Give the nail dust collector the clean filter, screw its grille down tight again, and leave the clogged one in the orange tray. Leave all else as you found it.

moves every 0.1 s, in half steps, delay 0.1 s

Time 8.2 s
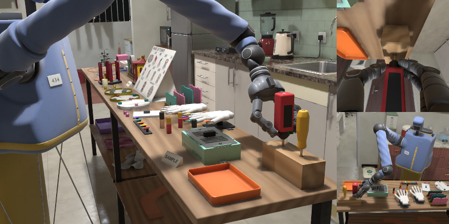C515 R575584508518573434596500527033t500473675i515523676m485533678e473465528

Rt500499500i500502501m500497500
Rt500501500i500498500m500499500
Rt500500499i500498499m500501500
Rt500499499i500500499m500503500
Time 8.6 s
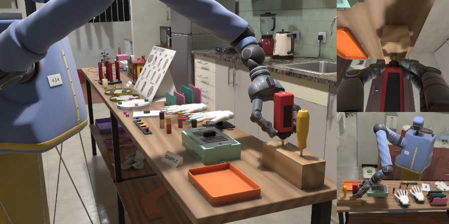C515 R575584508518573434596500527036t500471676i515526677m485532678e473465528

Rt500497500i500503500m500504500
Rt500494500i500507500m500506500
Rt500492501i500510501m500508500
Ri500509501m500508500
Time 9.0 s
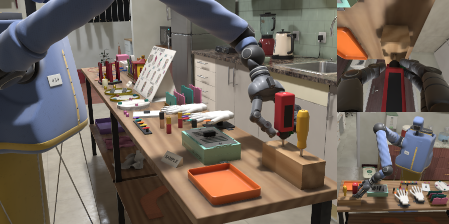C515 R575584508518573434596500527041t500468675i515528676m485536678e473465528

Rt500496501m500506500
Ri500504502m500501500
R499494502502500499500t500496500i500505501
R499492502507500502500t500496500m500498500
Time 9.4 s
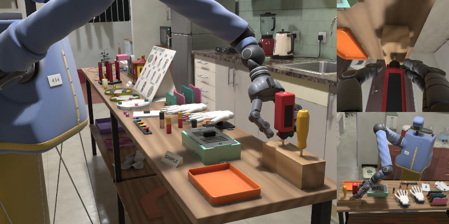C515 R575584508518573434596500527055t500462676i515537678m485543678e473465527

R500488500514500504500i500503500m500498500
R501484498523502506500
R498480494529502508500
R499478496534500509500
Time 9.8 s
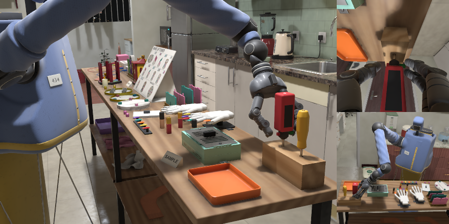C515 R575582508516580442597500526059t500459676i515540678m485541678e471465522

R501476496536500508500
R501476496536500510500e485510450
R503476495536500510500
R503476497536500510500
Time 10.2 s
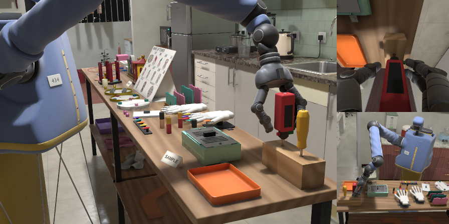C515 R575578507509594467597500526059t500458676i515540678m485541678e465465508

R501478496536500508500
R501480496534500509500
R501482496529500508500
R502486499522500504500
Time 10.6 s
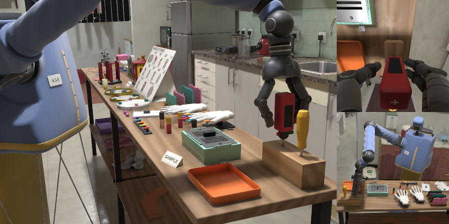C515 R576574506502600491597500526059t500458676i515540678m485541678e464469501

R500490500513500502500
R498494501507500502500
hold
hold
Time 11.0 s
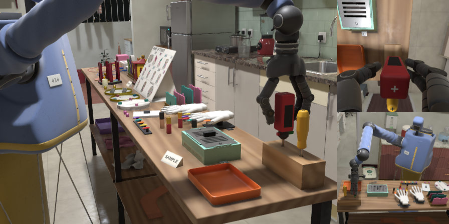C515 R576573506500600500596500526059t500458676i515540678m485541678e464470499

R497498503
Rt500501500i500498500m500498500
Rt500505500i500495500m500495500
R500498506498498501500i500495500m500495500
Rt500505500i500495500m500495500
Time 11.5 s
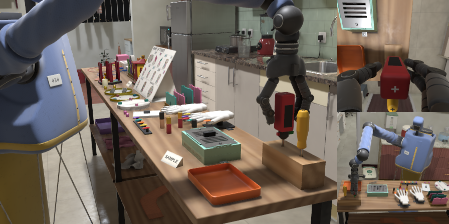C515 R576573506500600500596500527052t500462676i515537678m485537678e465470500

Rt500505500i500495500m500495500
Rt500505500i500495500m500495500
Rt500505500i500495500m500495500
Rt500505500i500495500m500495500
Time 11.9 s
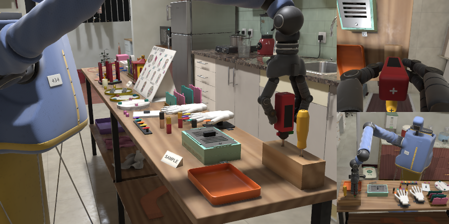C515 R576573507500600500596500527041t500467676i515531678m485532678e465470500

Rt500500501i500495500m500495500
Rt500501500i500498500m500499500
Rt500514496i500490497m500491497
Rt500526490i500483494m500483494
Rt500531487i500477492m500478492
